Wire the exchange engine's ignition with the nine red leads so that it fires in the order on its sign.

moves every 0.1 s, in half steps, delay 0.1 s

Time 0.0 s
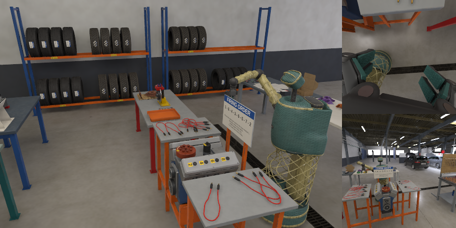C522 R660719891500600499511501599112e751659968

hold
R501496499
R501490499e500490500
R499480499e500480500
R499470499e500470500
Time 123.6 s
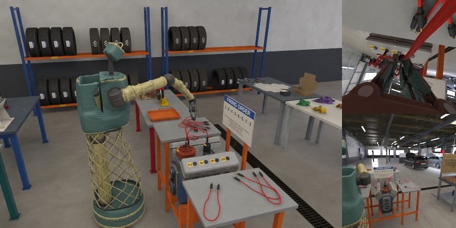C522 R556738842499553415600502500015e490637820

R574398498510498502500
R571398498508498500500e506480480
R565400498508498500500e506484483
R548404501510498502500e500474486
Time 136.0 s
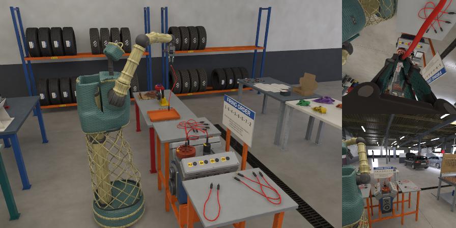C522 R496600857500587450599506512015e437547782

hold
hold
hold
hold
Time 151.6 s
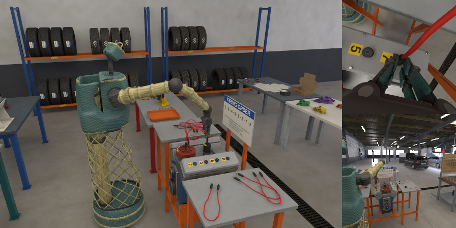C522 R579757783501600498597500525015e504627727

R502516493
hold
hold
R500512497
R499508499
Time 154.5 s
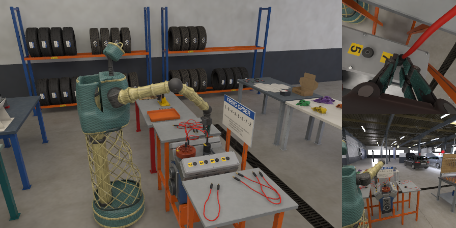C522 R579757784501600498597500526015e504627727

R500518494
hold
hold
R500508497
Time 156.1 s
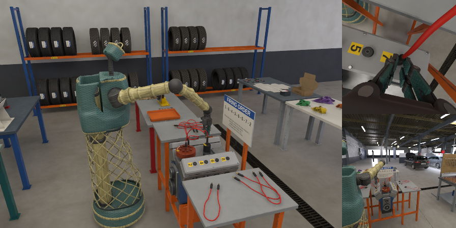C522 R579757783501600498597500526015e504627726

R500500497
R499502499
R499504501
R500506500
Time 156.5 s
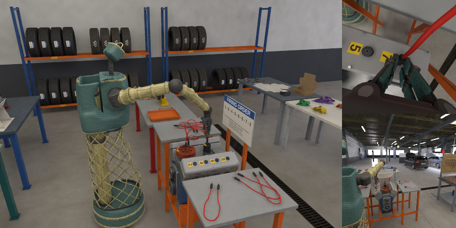C522 R579758783501600498597500526015e504628726

R499508499
hold
hold
R502518493
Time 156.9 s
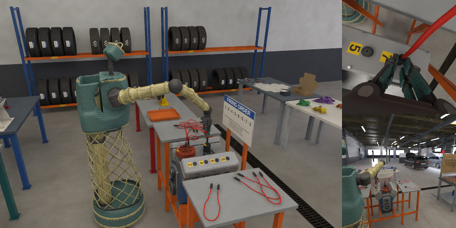C522 R579758783501600498597499526015e504628726

R503528486
R504534485
R504532485500500500500
R503536483499498496500
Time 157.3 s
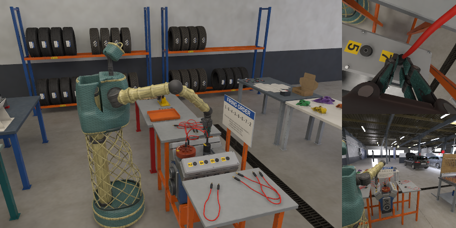C522 R580760782500600500597500526015e504630725

R502538482499498493500
R503538483494500497500
R507538485490504504500
R507538485491504508500
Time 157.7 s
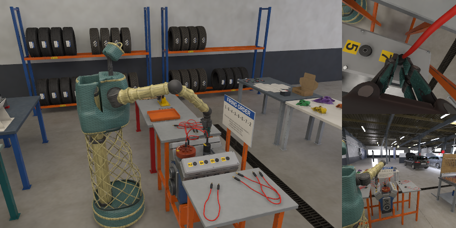C522 R580760781501600500597499526015e504630725

R509534483496504507500
R505530482500502503500
R502530482500500497500
R502530484499498493500
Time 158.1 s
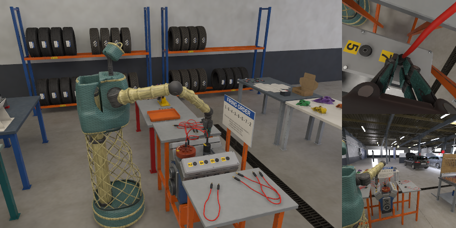C522 R580761781499600501597501525015e504632724

R500530486494496491500
R502530487490498496500
R503530489487502501500
R506530489491504506500
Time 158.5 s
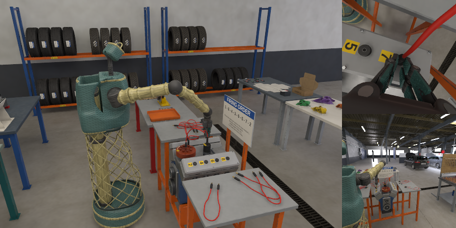C522 R580761781501600501596499527015e504630724

R507530485496506507500
R506530483499504501500
R503526483499500496500
R502518490e501500501
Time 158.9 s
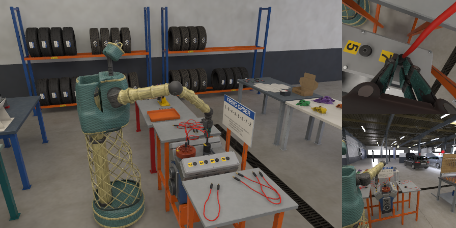C522 R580761781499600501597501525015e504632724

R500508497493500496500e501490513
R499500501e501488516
R499494504e501490513
R499492504e501494507
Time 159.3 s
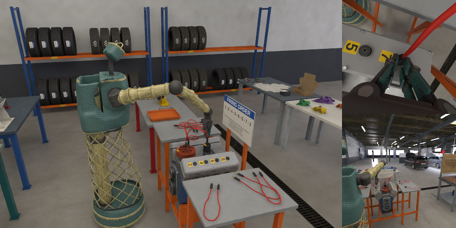C522 R580761781500600500597500525015e504630724

hold
hold
hold
R497492503499500499513
hold
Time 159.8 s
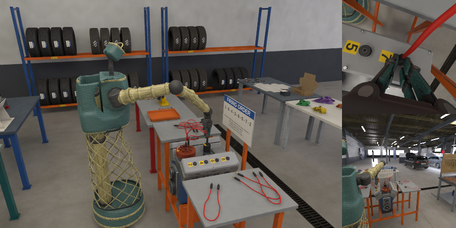C522 R580761781501600499597500525015e504630725

hold
hold
hold
R500502500
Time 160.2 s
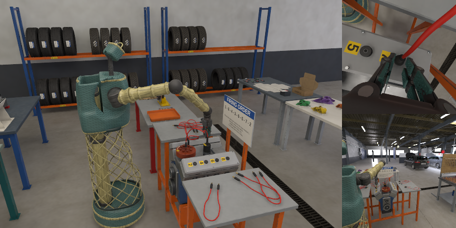C522 R580760782501600498597499526028e504629725

hold
hold
R499490501
R500480500
R499460501499502501500
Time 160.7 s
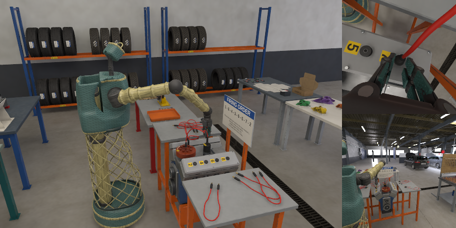C522 R580759782501600498597499526028e504628725

R497440503500504503500
R494418508500510506500
R490408513501518510500e485458493
R484398521501530516500e484458498
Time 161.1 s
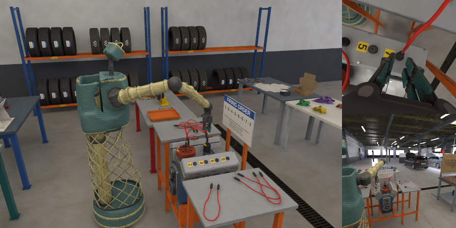C522 R579745783498600498598502520028e501619724

R480396522500538520500e486460505
R477394528498544524500e486460511
R473396532500548525500e488464514
R467412541498548527500e491470520
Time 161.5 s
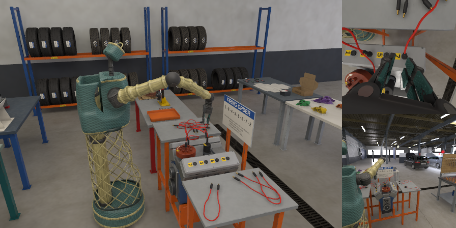C522 R574722788483599502598517491028e497610725

R460434547498546527500e497478525
R451468561494546528500e502490534
R441494571491546528500
R434520581490546530500
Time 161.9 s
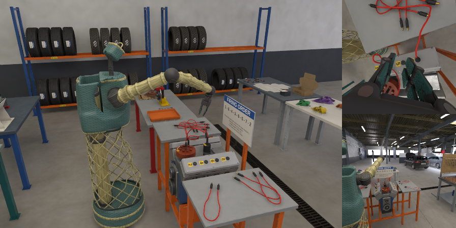C522 R567711797469595507587532463028e497607729

R431534584488544531500
R429542585485542531500
R431546584483542531500
R431548581483540531500e519534554
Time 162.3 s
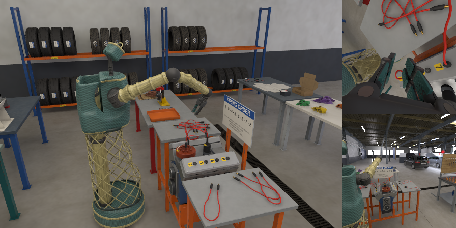C522 R552716815452587512562543434028e500609741

R431550581483540531500e518538553
R432550580480538531500e516540557
R432548580478536532500
R432550580475536532500
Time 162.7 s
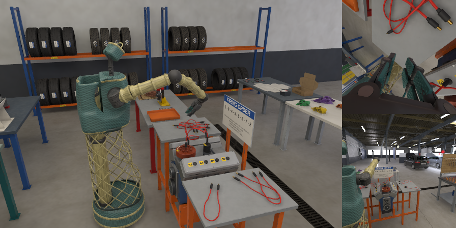C522 R536728834435574517525542413028e504618757

R432550580475534532500
R432548580474532534500
R434548578473530532500
R437550575474528531500
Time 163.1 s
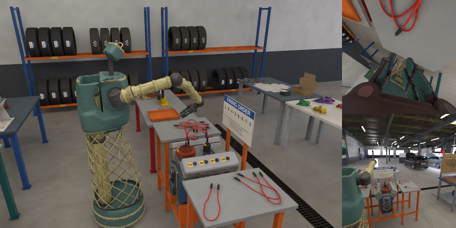C522 R524737849425562520497528404028e505626768

R445552567477524528500
R460554550481520524500
R471558533484516518500
R484554518490510513500
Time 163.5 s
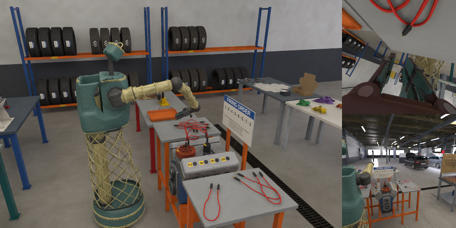C522 R512748863417550524476508403028e506638781

R494546506496506507500
R497532500497504503500
R499518499
R500508500
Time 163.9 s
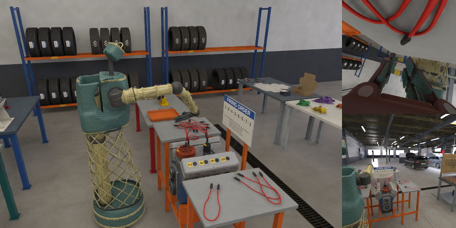C522 R510759866415545526471500404028e507648785

R499504501
hold
R500500500
hold
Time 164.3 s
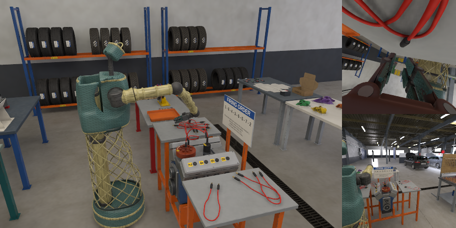C522 R510760866415545526471500404028e507649785

hold
R500506500499502499500
R500514500497506494500
R500526503496508490500e500496494
R500534503496510487500e502498490
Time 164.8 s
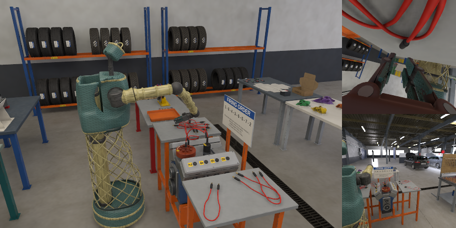C522 R511762866417548528468500405028e507648784

R499534501497508489500
R500528500497506491500
R500520500
R500510500
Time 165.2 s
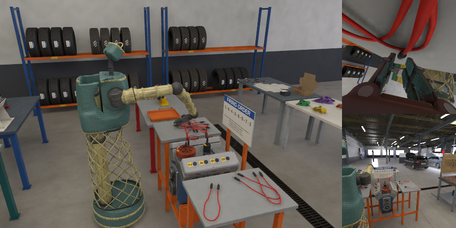C522 R511768866422554531463500407028e507649784

R500504500
hold
hold
hold
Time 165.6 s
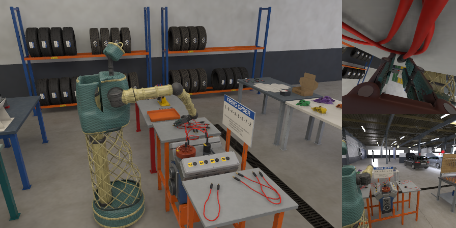C522 R511770866422554531463500407028e507650784

R499500501500500500472
hold
R500500500
hold
hold
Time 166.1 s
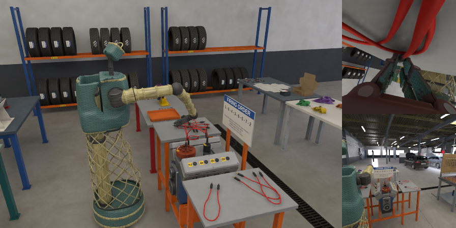C522 R511770866422554531463500407015e507650784

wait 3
R500490500
R500478500499502501500
R502460493494504500500
R505446482489506503500
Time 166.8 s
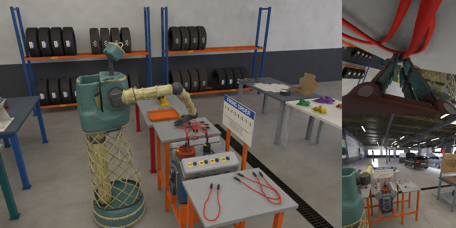C522 R511767866422554531462499408015e507646783

R512428466482512504500
R515418452474518505500
R519410437466522505500
R521410424462526506500
